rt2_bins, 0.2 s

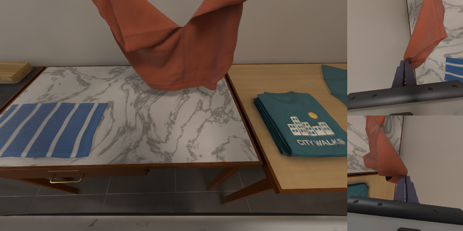R 661 -197 687, 67 2 -74, 74 2 67, 4. L 651 214 688, 67 1 -74, -74 -2 -67, 3. Base. Head 0 52. Camera 145 0 684, 62 0 -79, 0 -100 0

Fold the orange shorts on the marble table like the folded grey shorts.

0 128 128 128 128 128 128 252 128 128 128 128 128 128 244 128 128 128 128 128
